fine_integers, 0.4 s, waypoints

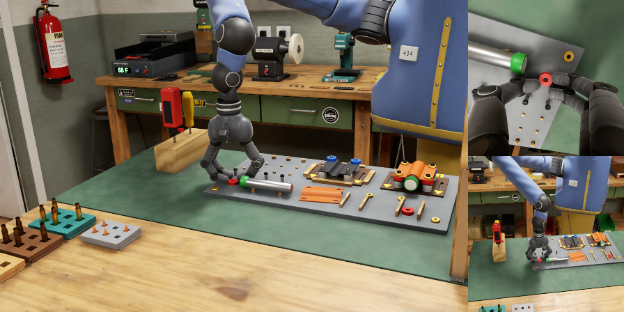R 771 -147 19, 0 0 -100, 57 -82 0, 15, tips 0 -21 159, 15 18 161, -15 14 160. Camera 1516 794 515, -59 -74 -34, -77 64 -6
77110,-14704,1895,29984,9338,23,1466,0,-2118,15911,1517,1788,16071,-1517,1407,16005

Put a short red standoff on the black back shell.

77119,-14698,1852,29984,9339,12,1176,0,-2076,15818,1517,1779,15977,-1517,869,15959
